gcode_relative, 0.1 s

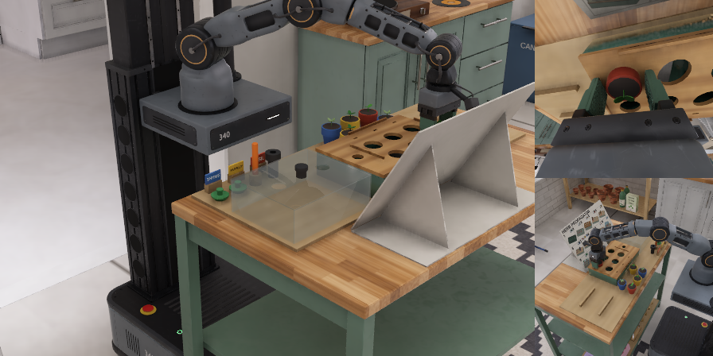R 633 202 95, 0 0 -100, 0 -100 0, 60. Camera 1665 -1309 833, -66 62 -43, 69 73 -1

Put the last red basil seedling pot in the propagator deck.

G91 G1 X-0.2 Y0.1 Z3.1
